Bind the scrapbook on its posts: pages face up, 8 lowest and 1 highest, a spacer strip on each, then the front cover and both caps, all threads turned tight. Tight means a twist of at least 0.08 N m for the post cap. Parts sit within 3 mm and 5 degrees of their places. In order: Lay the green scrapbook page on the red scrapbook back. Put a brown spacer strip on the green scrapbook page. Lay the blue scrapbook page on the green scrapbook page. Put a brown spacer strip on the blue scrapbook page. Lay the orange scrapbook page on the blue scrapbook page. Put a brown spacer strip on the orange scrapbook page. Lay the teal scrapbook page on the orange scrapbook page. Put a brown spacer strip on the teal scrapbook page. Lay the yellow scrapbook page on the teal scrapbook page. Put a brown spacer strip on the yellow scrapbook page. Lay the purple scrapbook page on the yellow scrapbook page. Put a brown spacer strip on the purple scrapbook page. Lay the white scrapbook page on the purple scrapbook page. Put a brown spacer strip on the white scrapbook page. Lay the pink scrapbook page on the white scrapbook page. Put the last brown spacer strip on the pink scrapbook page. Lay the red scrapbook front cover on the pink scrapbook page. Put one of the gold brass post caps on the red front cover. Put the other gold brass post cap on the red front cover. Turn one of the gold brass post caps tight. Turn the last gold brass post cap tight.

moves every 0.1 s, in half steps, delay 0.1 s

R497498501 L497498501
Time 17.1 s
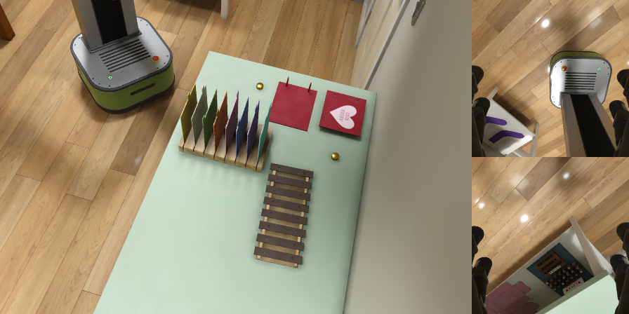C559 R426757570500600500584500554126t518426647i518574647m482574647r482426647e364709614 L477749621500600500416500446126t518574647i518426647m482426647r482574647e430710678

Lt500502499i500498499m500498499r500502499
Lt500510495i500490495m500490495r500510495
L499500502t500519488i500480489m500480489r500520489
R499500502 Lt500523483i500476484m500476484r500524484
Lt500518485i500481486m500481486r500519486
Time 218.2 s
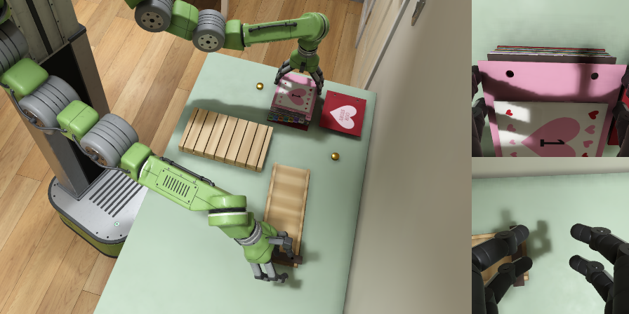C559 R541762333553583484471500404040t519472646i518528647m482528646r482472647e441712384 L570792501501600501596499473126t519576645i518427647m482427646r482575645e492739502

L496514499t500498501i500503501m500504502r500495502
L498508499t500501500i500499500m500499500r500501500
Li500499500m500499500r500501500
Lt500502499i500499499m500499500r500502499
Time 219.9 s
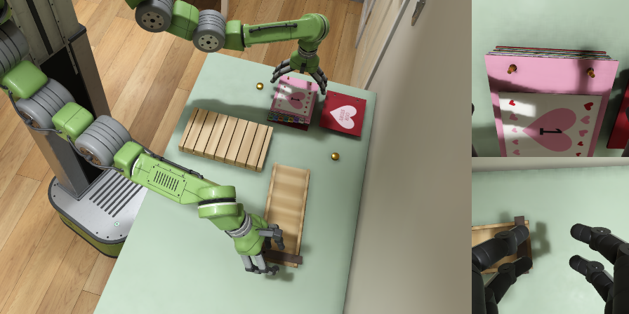C559 R533760338554583484471500404040t519472646i518528647m482528646r482472647e434721389 L570792500501600501597499477126t519586639i518414639m482413639r482588638e493739502

R394474573 L509474482491432495500t500501500i500499500m500499500r500499501
R399476571 L511482481489422494500t500501500i500501501m500501501r500499501
R404478569 L514484480489420494500t500496501i500507503m500507503r500493503
R425482553 L514486480489420496500t500499501i500501501m500501501r500499501
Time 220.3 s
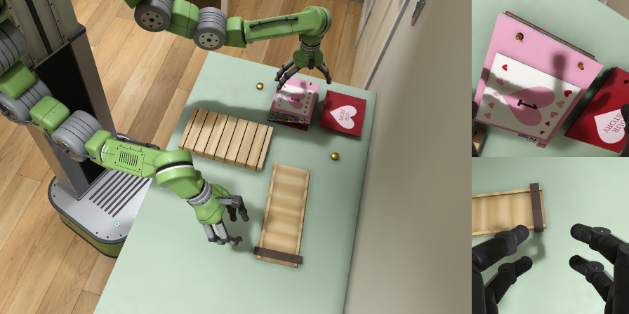C559 R511755354554582483471500404040t519472646i518528647m482528646r482472647e415732401 L573785497505600497597496523126t519584641i518416641m482416640r482584641e493737502

R455490530 L512486479488420498500
R480496514 L513486477485420499500
L515484478484420498500
L514484480483420500500
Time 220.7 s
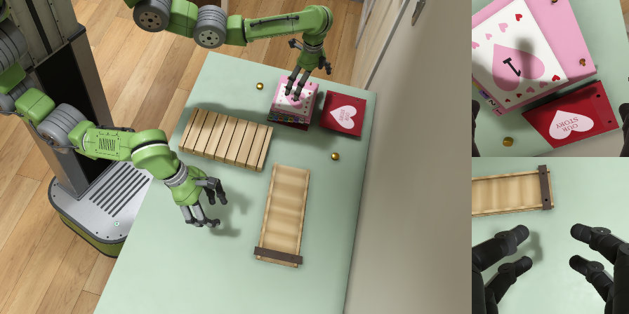C559 R500752362554583484471500404040t519472646i518528647m482528646r482472647e406735407 L576783492510599492566499575126t519583642i518417642m482417641r482583642e494734501

L512484479483422500500
L511484481482422502500
L511484481480422503500
L512484479478422502500
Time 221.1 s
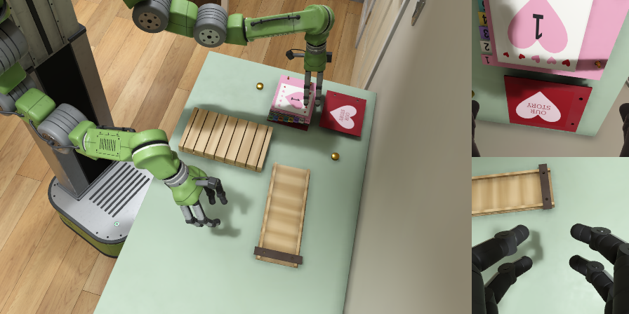C559 R500752362553583484471500404040t519472646i518528647m482528646r482472647e407734407 L580780488516598488512510599126t519583642i518417641m482417641r482583641e494732500

L512484479477422504500
L511484481476422506500
L514484480476422506500
L512484479476424508500
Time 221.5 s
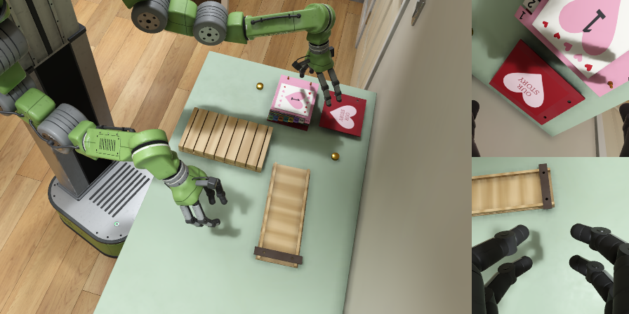C559 R500752362553583484471500404040t519472646i518528647m482528646r482472647e407734407 L584777483522596482455526585126t519583642i518417641m482417641r482583641e494729500

L512484479474424507500
L514482480471424508500
L511486481471424510500
L512484479471426510500
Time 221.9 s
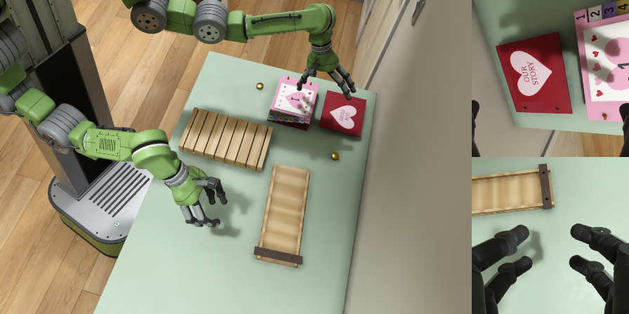C559 R500752362553583484471500404040t519472646i518528647m482528646r482472647e407734407 L587774478527594478415534540126t519583642i518417641m482417641r482583641e494727499

L512486479470426512500
L514482480468426512500
L511484481467428513500
L511484481467428515500e502494494
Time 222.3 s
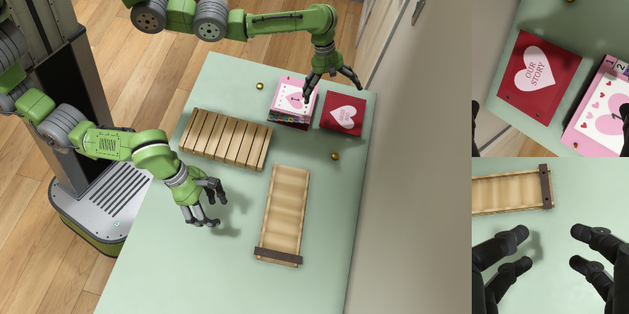C559 R500752362553583484471500404040t519472646i518528647m482528646r482472647e407734407 L591771474533591474406528480126t519583642i518417641m482417641r482583641e494724498

L512484479465428515500e504496495
L511486483469438514500e501496496
L507488486475452510500
L503492491485472505500
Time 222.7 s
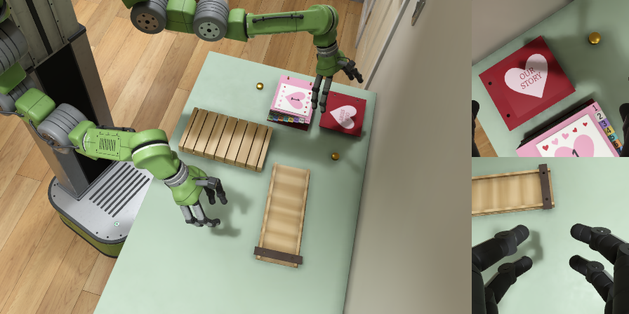C559 R500752362554583484471500404040t519472646i518528647m482528646r482472647e407734407 L594768470537588470428507431126t519583642i518417641m482417641r482583641e494723497

L499496497495490502500
hold
hold
hold
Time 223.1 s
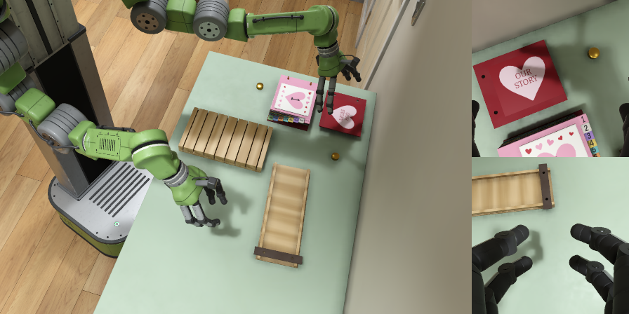C559 R500752362553583484471500404040t519472646i518528647m482528646r482472647e407734407 L595767469539587469438500422126t519583642i518417641m482417641r482583641e494723497

B499501496
B497504488
B495507476
B492510465
